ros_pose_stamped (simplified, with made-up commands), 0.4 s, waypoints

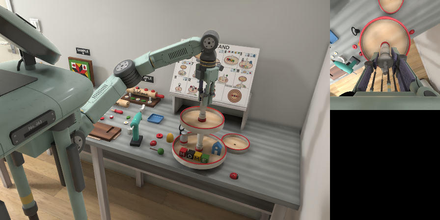R 631 -400 313, 0 0 -100, -52 -85 0, 31. Base. Camera -345 -664 816, 79 36 -49, 42 -91 1
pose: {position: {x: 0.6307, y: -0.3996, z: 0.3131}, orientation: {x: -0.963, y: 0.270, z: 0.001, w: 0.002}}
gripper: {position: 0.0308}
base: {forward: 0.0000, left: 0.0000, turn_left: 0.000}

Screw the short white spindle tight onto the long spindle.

pose: {position: {x: 0.6307, y: -0.3996, z: 0.3131}, orientation: {x: -0.751, y: 0.661, z: -0.001, w: 0.001}}
gripper: {position: 0.0292}
base: {forward: -0.0005, left: 0.0001, turn_left: 0.000}
